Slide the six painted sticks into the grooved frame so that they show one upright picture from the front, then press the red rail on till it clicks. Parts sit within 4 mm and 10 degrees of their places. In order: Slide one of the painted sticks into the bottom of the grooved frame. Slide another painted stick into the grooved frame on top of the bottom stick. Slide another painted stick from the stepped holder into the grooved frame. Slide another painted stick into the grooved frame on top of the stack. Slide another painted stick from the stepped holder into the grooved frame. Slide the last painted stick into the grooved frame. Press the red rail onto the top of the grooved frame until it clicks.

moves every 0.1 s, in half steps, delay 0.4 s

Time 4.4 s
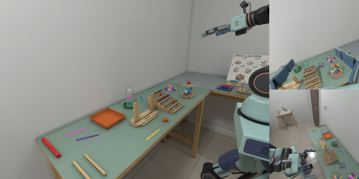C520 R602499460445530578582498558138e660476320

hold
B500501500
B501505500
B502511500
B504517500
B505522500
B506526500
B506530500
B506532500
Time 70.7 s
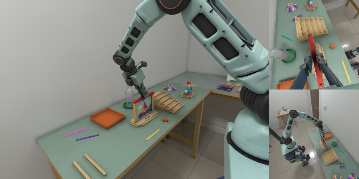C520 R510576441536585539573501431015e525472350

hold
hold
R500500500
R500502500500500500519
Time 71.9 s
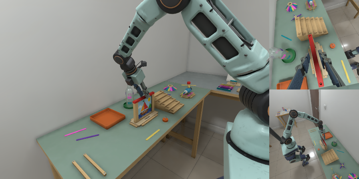C520 R510575441536585538573500431034e525471350

R490434432508502514500
R488450426508502514500
R489464435507500512500
R492474454505500509500
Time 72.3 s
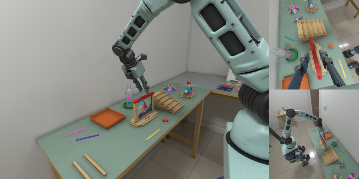C520 R509567438535585539573502432040e530467347

R496488477e514492483
Re497500490
hold
hold
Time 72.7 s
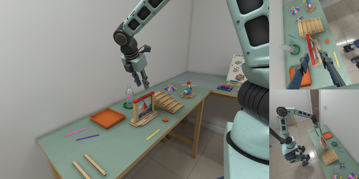C520 R507554422524586545572515432040e545457337

hold
hold
hold
hold
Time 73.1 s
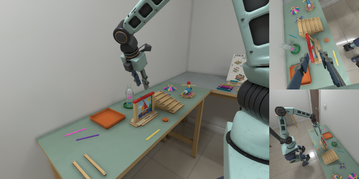C520 R507553421524586545572515432040e547456335

hold
hold
hold
hold
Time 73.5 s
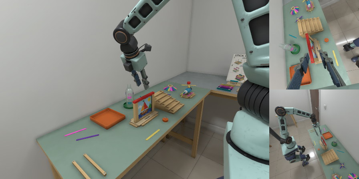C520 R507553421524586545572515432040e547456335

hold
hold
hold
hold
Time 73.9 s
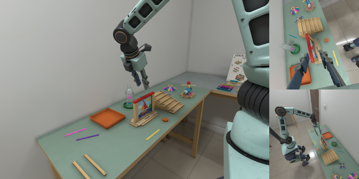C520 R507553421524586545572515432040e547456335

done
